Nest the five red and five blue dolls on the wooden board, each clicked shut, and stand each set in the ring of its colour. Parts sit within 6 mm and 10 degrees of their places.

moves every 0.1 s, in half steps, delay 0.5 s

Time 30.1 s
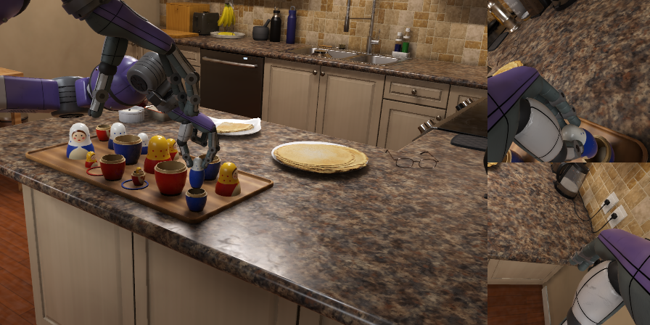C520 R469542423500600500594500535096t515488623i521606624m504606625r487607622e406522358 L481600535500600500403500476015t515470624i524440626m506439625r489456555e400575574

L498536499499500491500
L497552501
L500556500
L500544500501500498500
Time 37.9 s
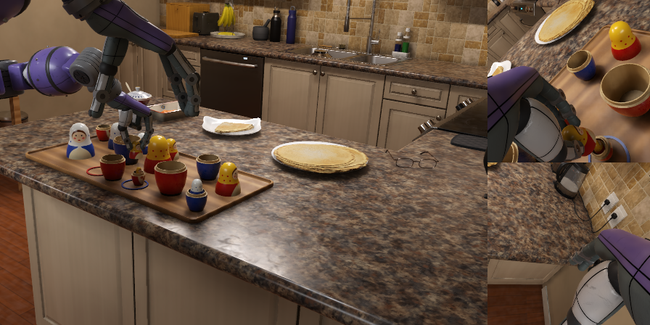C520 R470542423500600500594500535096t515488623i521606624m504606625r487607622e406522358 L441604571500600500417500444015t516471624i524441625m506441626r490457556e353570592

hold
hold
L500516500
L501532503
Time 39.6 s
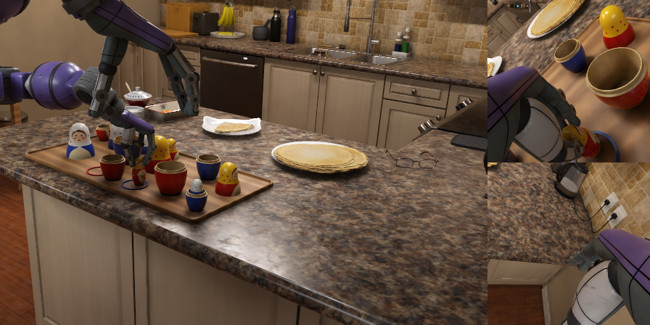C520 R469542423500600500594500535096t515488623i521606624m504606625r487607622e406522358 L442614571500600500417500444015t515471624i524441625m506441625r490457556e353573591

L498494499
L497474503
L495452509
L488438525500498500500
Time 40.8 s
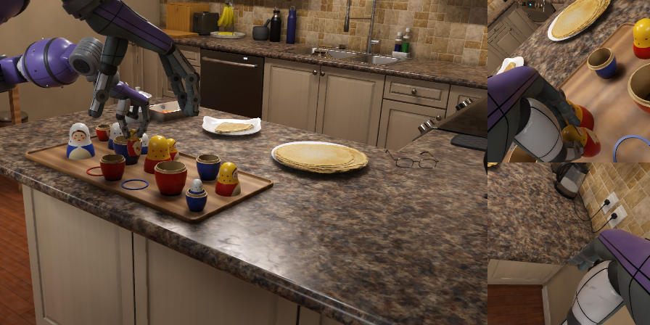C520 R469542423500600500594500535096t515488623i521606624m504606625r487607622e406522358 L436597584500600500420500440015t515471624i524441625m507441625r490457556e348567592

L455492597502486501500
L455496597502486501500
L456500599500486500500
L455504601500486500500
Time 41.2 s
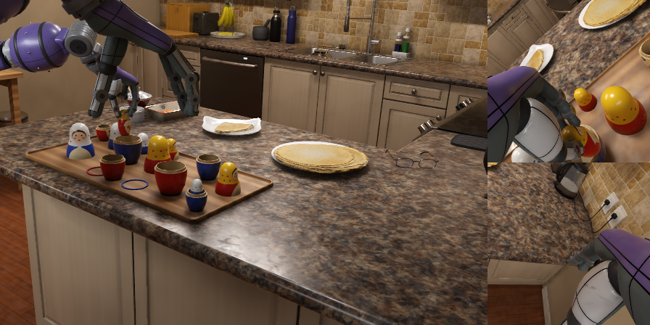C520 R469542423500600500594500535096t515488623i521606624m504606625r487607622e406522358 L426590605500600499426500432015t515471624i524441625m507440625r490457556e336560590

L454510599502486501500
L453518601503486499500
L457524597503486499500
L462530587502488501500
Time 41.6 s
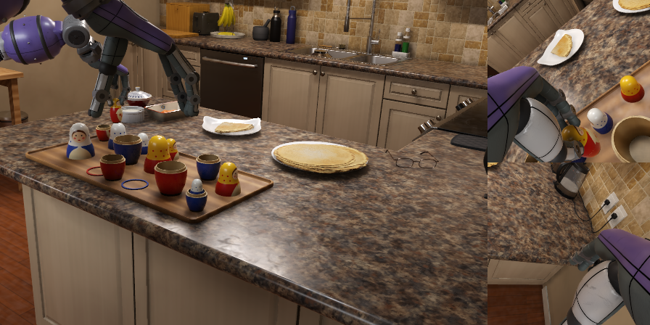C520 R469542423500600500594500535096t515488623i521606624m504606625r487607622e406522358 L417588627500600499434499425015t515471624i524441625m507440625r490457556e330556589

L468536574502490501500
L477538552502492501500
L489534528
L494522511
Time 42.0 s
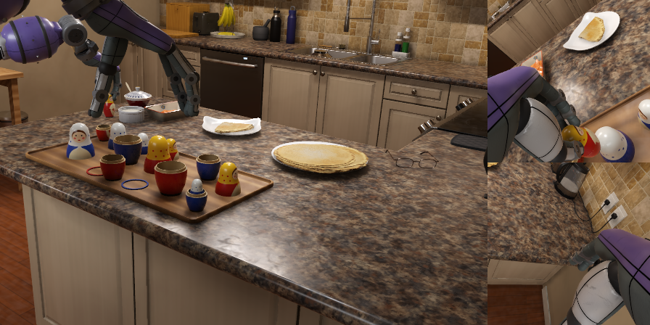C520 R469542423500600500594500535096t515488623i521606624m504606625r487607622e406522358 L407591648501600499442500419015t515471624i524441625m507440625r490457556e330556589

L499508502
hold
hold
hold
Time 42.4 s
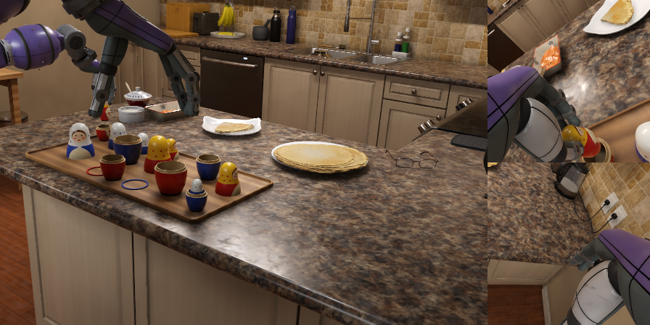C520 R469542423500600500594500535096t515488623i521606624m504606625r487607622e406522358 L400598662500600500447500415015t515471624i524441625m507440625r490457556e334559590

hold
L501500498
hold
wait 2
L501516498502500501500
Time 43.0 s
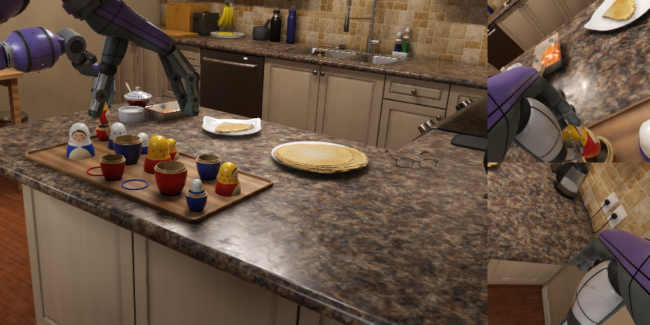C520 R469542423500600500594500535096t515488623i521606624m504606625r487607622e406522358 L400600663500600500447500415015t515471624i524441625m507440625r490457556e334560590

L499536496505500504500
L499552497505500504500
L500556500
L502542501
L500522500
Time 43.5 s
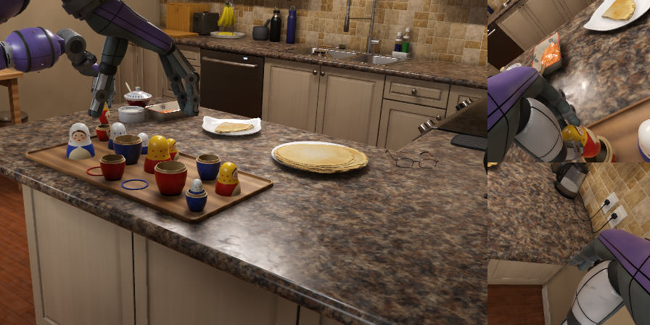C520 R469542423500600500594500535096t515488623i521606624m504606625r487607622e406522358 L400600663500600500447500415015t515471624i524441625m507440625r490457556e334560590

L500508500t501486497m499510496
hold
hold
hold
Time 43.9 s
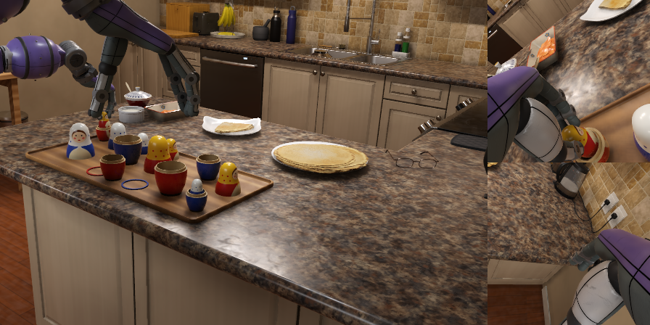C520 R469542423500600500594500535096t515488623i521606624m504606625r487607622e406522358 L400610663498600503448502415015t515471624i524441625m507440625r490457556e333560590

L500504500t501490498i500504499m500507497
Lt500497499i500501500m500503499
L500502500t500501500i500499500m500499500
L500498500t500501500i499498500m500498500
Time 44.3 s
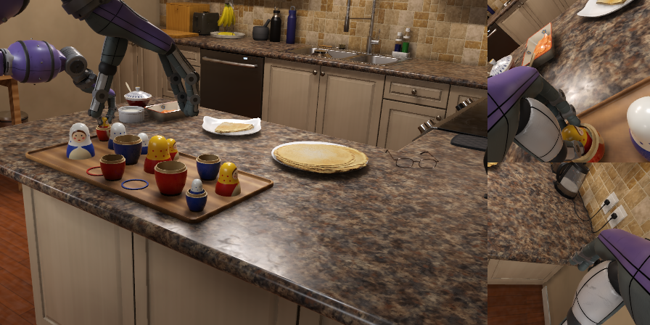C520 R469542423500600500594500535096t515488623i521606624m504606625r487607622e406522358 L400613663498600503448502415015t515471624i524441625m506441625r490457556e333560590

L500478500t500501500i500498500m500498500
L501456498t500502500i500497500m500498500
L509440492t500505500i500493500m500493500r500501502
L520436483500502500500t500510500i500488500m500488500r500501505
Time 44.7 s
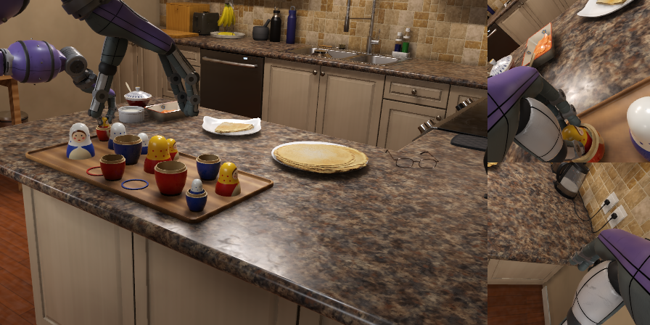C520 R469542423500600500594500535096t515488623i521606624m504606625r487607622e406522358 L400613663498600503448502415016t515472625i524440625m506440625r490457556e333560590

L539438470498506499500t500512500i500486500m500485500r500501505
L556444457498508499500t500507500r500501506
L567460448498510499500r500501505
L576478440498512499500i500498500r500501504
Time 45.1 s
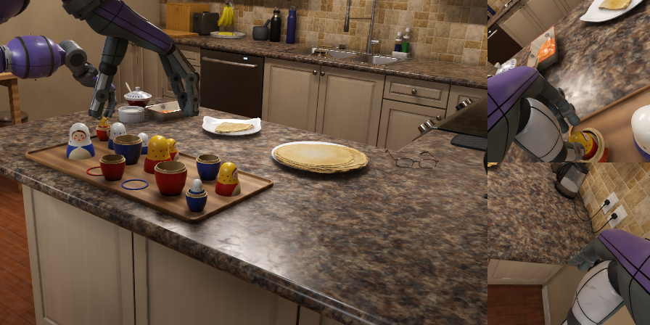C520 R469542423500600500594500535096t515488623i521606624m504606625r487607622e406522358 L400607662498600503448502415021t515474625i524437625m506438625r490457556e333560590

L578504439498512499500
L578530439498512499500r500500501
L569558446496510499500
L559574454496508499500
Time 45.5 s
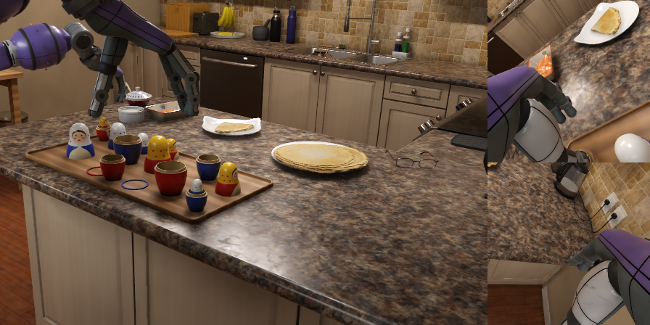C520 R469542423500600500594500535096t515488623i521606624m504606625r487607622e406522358 L410594655499600502444501417047t515485625i524423625m506422625r490459562e336561591

L539566468498506499500e513514500
L523546482e506506500
L509522492e503506499
L503508497
